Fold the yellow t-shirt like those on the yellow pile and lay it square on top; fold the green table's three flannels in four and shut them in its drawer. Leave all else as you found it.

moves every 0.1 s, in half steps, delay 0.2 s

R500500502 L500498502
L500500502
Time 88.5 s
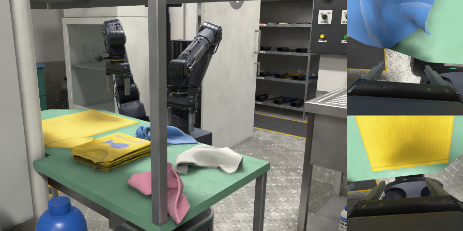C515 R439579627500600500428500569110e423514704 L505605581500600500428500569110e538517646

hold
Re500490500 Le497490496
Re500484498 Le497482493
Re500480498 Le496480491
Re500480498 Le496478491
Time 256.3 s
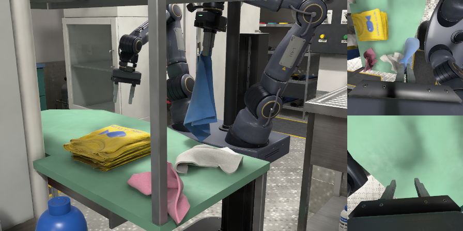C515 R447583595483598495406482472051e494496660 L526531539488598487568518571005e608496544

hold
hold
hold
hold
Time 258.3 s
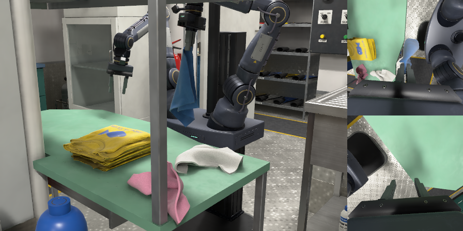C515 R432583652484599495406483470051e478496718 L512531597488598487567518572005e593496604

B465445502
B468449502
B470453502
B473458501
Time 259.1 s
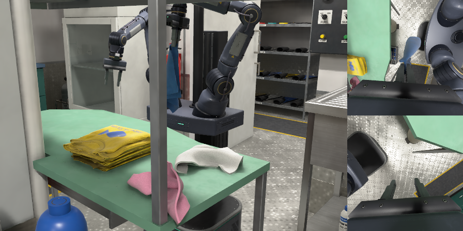C515 R420583697484599494406483470051e466496761 L499531643488598487566518573005e582496648

B494490501
hold
hold
hold
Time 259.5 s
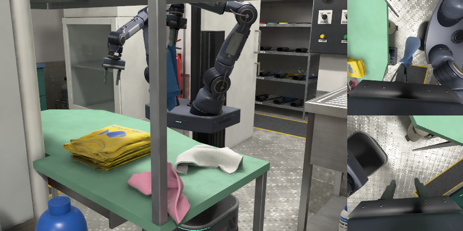C515 R417583704484599494406483469051e463496770 L498531650488598487566518573005e579496657

hold
hold
hold
hold
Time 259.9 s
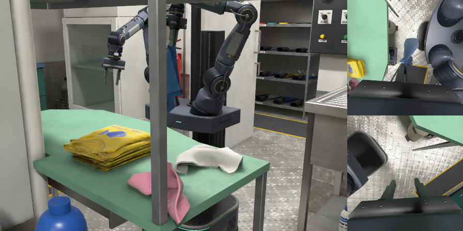C515 R417583704484599495406483469051e463496770 L497531650488598487566518573005e579496657

hold
hold
hold
hold
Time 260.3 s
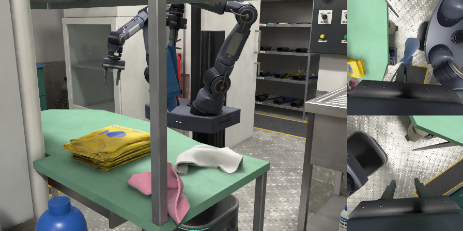C515 R417583704484599495406483469051e463496770 L498531650488598487566518573005e579496657

hold
hold
hold
hold
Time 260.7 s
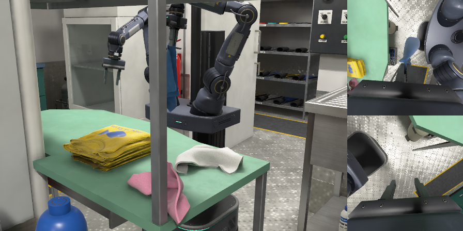C515 R417583704484599495406483469051e463496770 L498531650488598487566518573005e579496657

hold
hold
hold
hold
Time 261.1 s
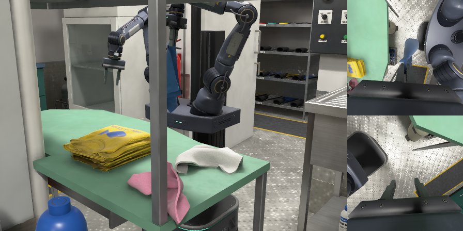C515 R417583704484599495406483469051e463496770 L498531650488598487566518573005e579496657

hold
hold
hold
hold
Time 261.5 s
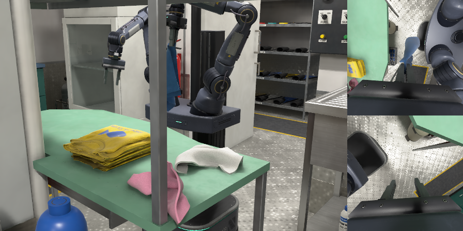C515 R417583704484599495406483469051e463496770 L498531650488598487566518573005e579496657

hold
hold
hold
hold
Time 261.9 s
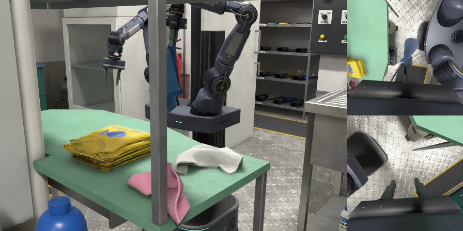C515 R417583704484599495406483469051e463496770 L498531650488598487566518573005e579496657

hold
hold
hold
hold
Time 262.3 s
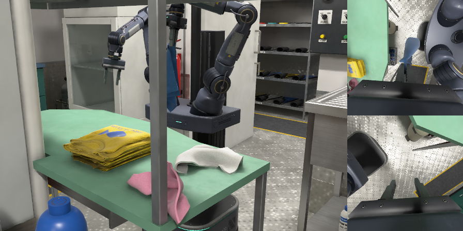C515 R417583704484599495406483469051e463496770 L498531650488598487566518573005e579496657

hold
hold
hold
hold
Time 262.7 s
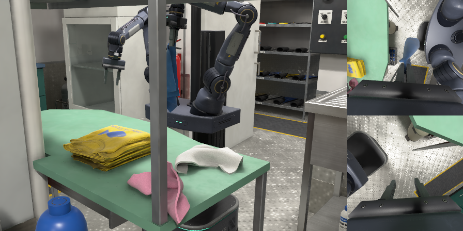C515 R417583704484599495406483469051e463496770 L498531650488598487566518573005e579496657

hold
hold
hold
hold
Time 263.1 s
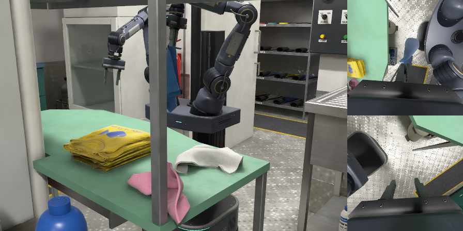C515 R417583704484599495406483469051e463496770 L498531650488598487566518573005e579496657

hold
hold
hold
hold
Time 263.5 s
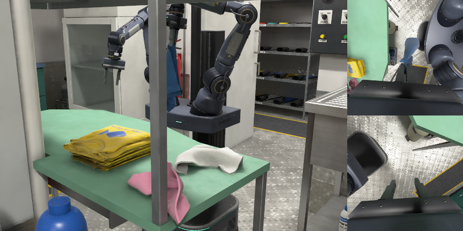C515 R417583704484599495406483469051e463496770 L498531650488598487566518573005e579496657

hold
hold
hold
hold
hold
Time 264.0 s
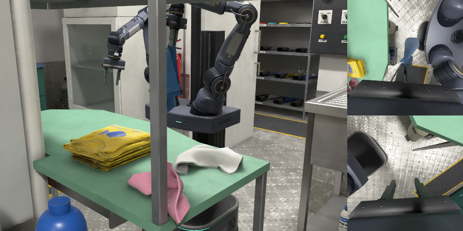C515 R417583704484599495406483469051e463496770 L498531650488598487566518573005e579496657

hold
hold
hold
hold
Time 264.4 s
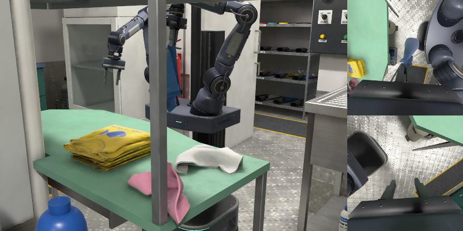C515 R417583704484599495406483469051e463496770 L498531650488598487566518573005e579496657

hold
hold
hold
hold
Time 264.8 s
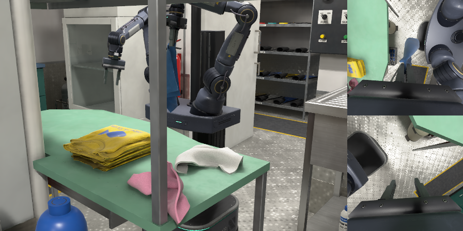C515 R417583704484599495406483469051e463496770 L498531650488598487566518573005e579496657

hold
hold
R502502499499498498500 L498502501500506500500
R503504498496496495500 L497504502500512500500
R505506496494496492500 L495506504500516500500
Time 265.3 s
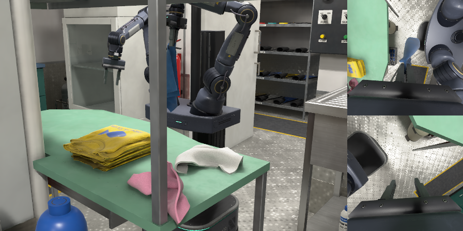C515 R418583704484599494407483469051e462496770 L497531650488598487567518572005e579496657

R505508496493496493497 L492506503500522500500
R506510495491492491500 L489508505500528497500
R508512494491490487500 L487512507500530497500
R508514494489490485500 L487512507502534499500
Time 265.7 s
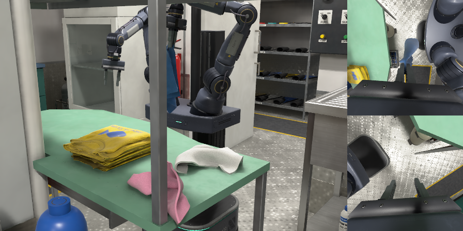C515 R418584703489599490407486466051e462496770 L496532650487599489576517562005e579496657

R508514494488492487500 L487512507502536499500
R508514494488490487500 L486514505500536497500
R508514494489490485500 L486514505500536497500
R510514493488490484500 L487512507502536499500
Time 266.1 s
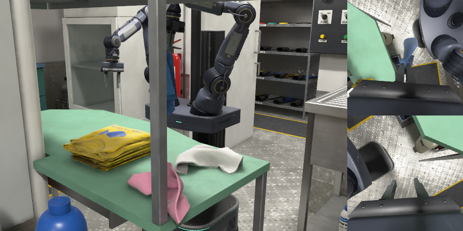C515 R420588701502598480409494459048e461495768 L492536652487599493591515538004e576495656

R510512493487490485497 L486512508500538500500
R510512493488490487500 L487512507500536500500
R508512494489490485500 L487514507502536499500
R508512494489490485500 L486514505502536499500
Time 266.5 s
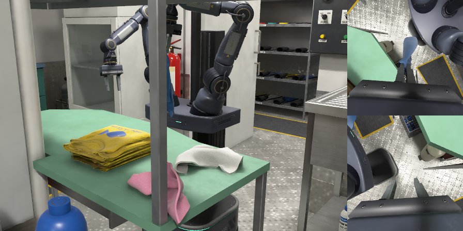C515 R422591699515595472412500453045e458495765 L489539653486599498598514511004e574495655

R508512494488490487500 L486512505500536497500
R509514496488490487500 L489512505499536498500
R511512495488490484500 L487512507499536498500
R511512495488490484497 L487512507499536498500
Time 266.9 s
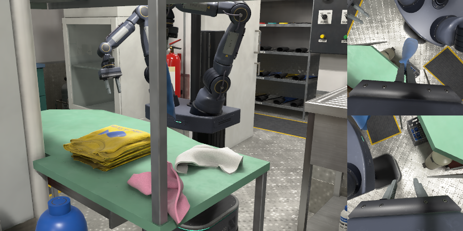C515 R423594698526590466416504447045e455494761 L486541654488599501598512487004e571494654

R508512494488490487500 L487512507499536498500
R509512496488490487500 L489514505499536498500
R511512495489490485496 L489514505499536498500
R509512496489490485500 L489512505499536498500
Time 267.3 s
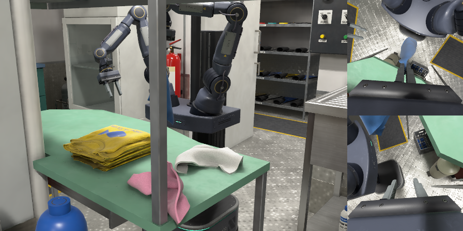C515 R425597697539583460421508440044e449495755 L483545655490599503591510460004e567494653

R509510496489490485500 L489512505499536498500
R509510496488492487500 L489512505499536498500
R511512495488492487500 L488512504499534498500
R513512491485494486500 L488512504499536498500
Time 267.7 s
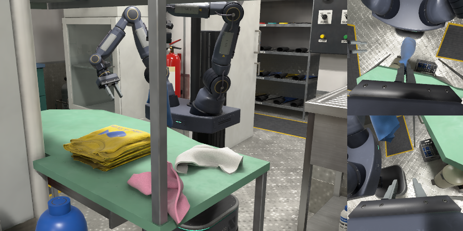C515 R427600695552573457427512432041e440497748 L480548656493600505575508434004e562493651

R515512489485498486500 L487514507499538498500
R516514488485498486500 L487512507499536498500
R516514488483498487500 L489512505497536500500
R515514487483498487500 L491512504498536501500
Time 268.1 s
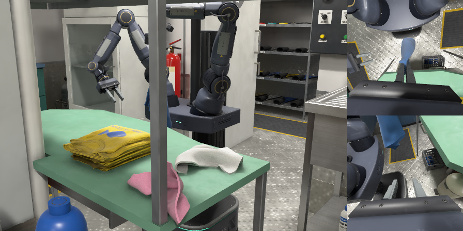C515 R429603693560564452430512429041e434500744 L477551657496600506557507418004e558493649

R516514488482498486497 L489514505500538500500
R516514488485498486500 L488512504499536498500
R516512488485500486500 L488512504497536500500
R515512489483500487500 L489512505497534502500
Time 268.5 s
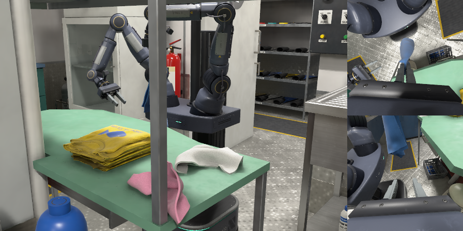C515 R432606690567550445433509426041e425506740 L474554658498600506532506405004e554493648

R515512489483498487500 L489512505498534501500
R515512489486498488500 L490512503497534500500
R515512489486498488500 L490512503497532500500e479508478
R513512491486498488500 L491512504497532500500e472522448
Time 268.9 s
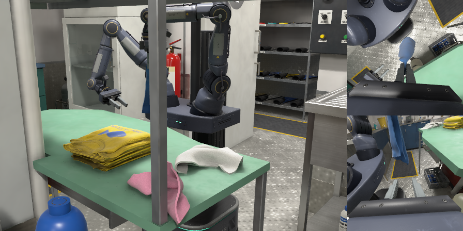C515 R435609687572535441435507425038e415515737 L470557659499600504503504400004e548494646

R513512491486498488500 L490512503498532501500e466536426
R515512489485500489500 L488512504498534501500e459548416
R515512489483500487500 L489512505498536501500e451556419
R515512489485498486500 L489512505498536501500e444564422
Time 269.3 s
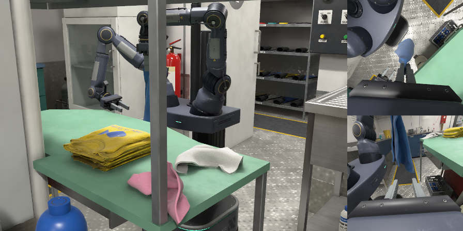C515 R438612685576522438436504423038e408524735 L468560659500600502478502402004e541501632

R513512491486498488500 L489512505499534498500e438572429
R514510492487498489500e472546503 L491510504498530501500e437574440
R511508495489498491500e475542510 L492506503498526501500e444568454
R509506496490500493500e481536511 L495506504498520501500e448560466
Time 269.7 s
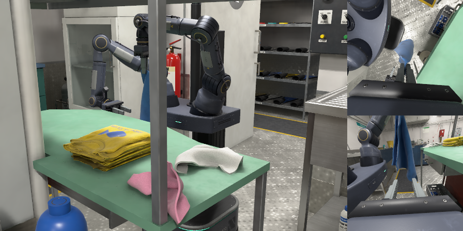C515 R440615683578509438437502422038e402532733 L465563660500600501457501410004e532512619

R506504495494500495500e487528512 L495506504499516498500e456550477
R505502496496500498500e493518510 L498504501499510498500e470534490
L501500502
hold
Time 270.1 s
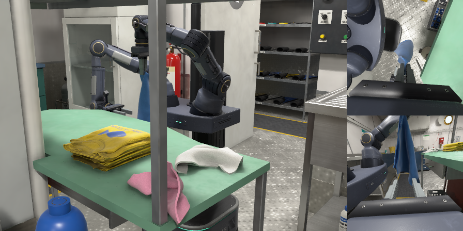C515 R442617682578500438438500422038e398540737 L463564661500600500444500417004e520527611

R503498500500500500500
L503500500500502500500
hold
hold
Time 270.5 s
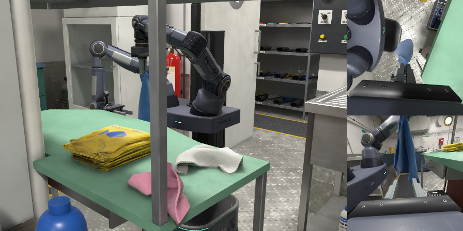C515 R442617682578500438438500422038e398540737 L463564661500600500444500417004e519527611

hold
hold
hold
L506498501
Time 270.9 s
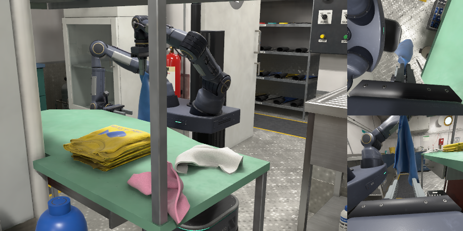C515 R442617682578500438438500422038e398540737 L463564661500600500444500417004e519527611

hold
hold
hold
hold
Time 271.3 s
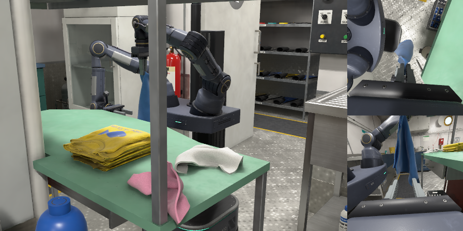C515 R442617682578500438438500422038e398540737 L464564661500600500444500417004e520527611

hold
hold
hold
hold
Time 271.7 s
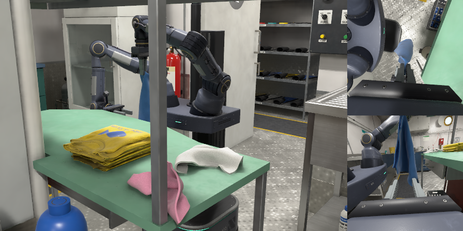C515 R442617682578500438438500422038e398540737 L464564661500600500444500417004e520527611

hold
hold
hold
hold
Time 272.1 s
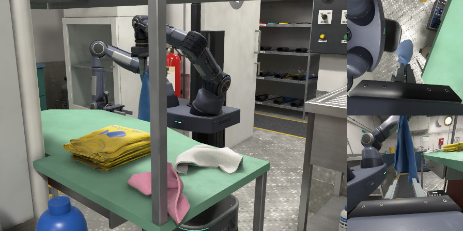C515 R442617682578500438438500422038e398540737 L463564661500600500444500417004e520527611

hold
hold
hold
hold
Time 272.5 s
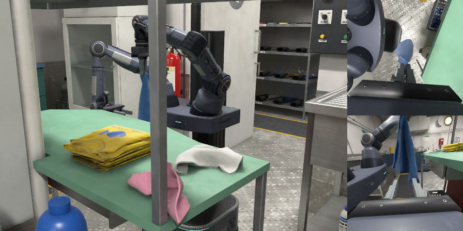C515 R442617682578500438438500422038e398540737 L463564661500600500444500417004e520527611

hold
hold
hold
hold
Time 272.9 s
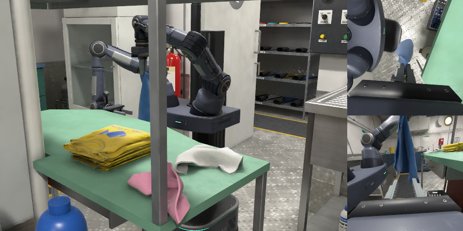C515 R442617682578500438438500422038e398540737 L463564661500600500444500417004e520527611

hold
hold
hold
hold
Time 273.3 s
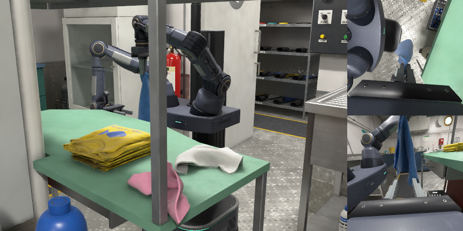C515 R442617682578500438438500422038e398540737 L463564661500600500444500417004e520527611

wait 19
R504500499502500499500 L500500500
R506498498503502498497e497506512 L499500498
R510498497503502498500e497506520 L499498496
R513498498503504498500e497506517 L499498496500498500500e495508496
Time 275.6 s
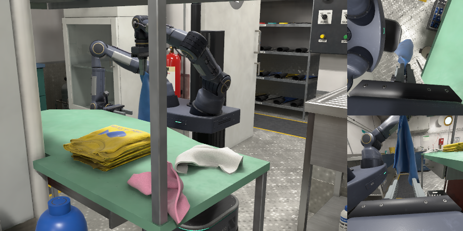C515 R442617682578500438438501422038e398541738 L463564661501600500444500417004e519527611

R514496495504506495500 L498498494e494512495
R515496494505506494500 L495498494e495510496
R518496494506506495500 L494500492498498501500e495510496
R520496493506506495500 L494500492e492510496
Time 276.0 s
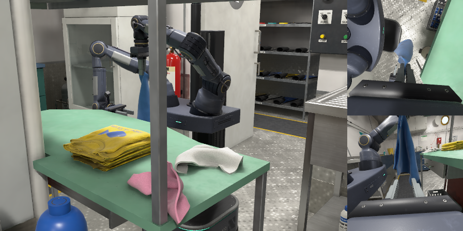C515 R444616681576499435435505424035e397542740 L462564659501600500444501417004e518529610

R520496493505506494500 L494498492e492510496
R520496493507506493500 L494498492500498500500e493510497
R520498493508506494500 L495498494e493510497
R520496493506506495497 L497498492e492512496
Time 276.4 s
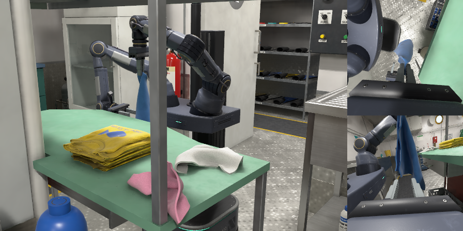C515 R448616679573499432432511427035e397541740 L460564658500600500445500416004e517530610

R520496493505506494500 L496498491500498500500e492512496
R520496493507506493500 L493500490e492512496
R518498494508506494500 L494500492e493512497
R518498494506508495500 L495500494500498500500e492512499
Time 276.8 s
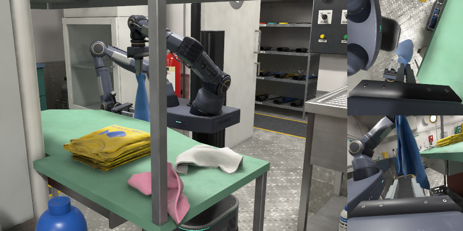C515 R452615677570499428430519432035e397542740 L459564656500600500447500415004e515533609

R520496493505508494500 L494498492e490512497
R520496493505506494500 L494498492e490512497
R518496494506506495500 L495500494498498501500e493512497
R516496495506506495500 L497498492e493512497
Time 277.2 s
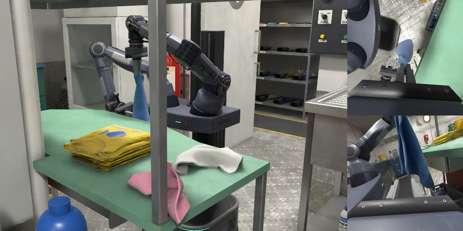C515 R456615676565499424427526437032e397543740 L457564654501600500448501415004e513536609

R514496495505504496500 L498498494e493510497
R514498495505504496500 L496498495e494508499
R512500496 L498498497500498500500e494508499
R509498499500502497500 L499498498
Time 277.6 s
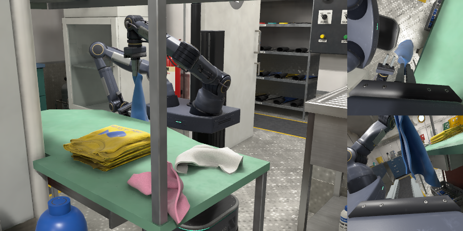C515 R459614674562500422426531441032e397543739 L455564652500600500449500414004e511538609

hold
R503498500502500499500
hold
hold
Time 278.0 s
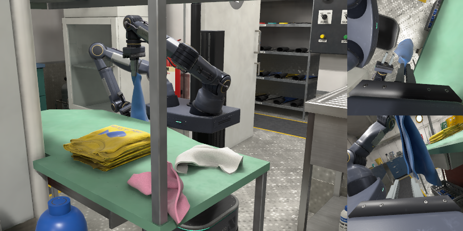C515 R460614674561500421425533442032e396544739 L455564652500600500450500414004e511538609

hold
hold
hold
hold
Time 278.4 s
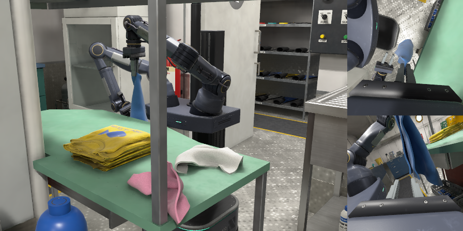C515 R460614674561500421426534442032e397544739 L455564652500600500450500414004e511538609

hold
hold
hold
hold
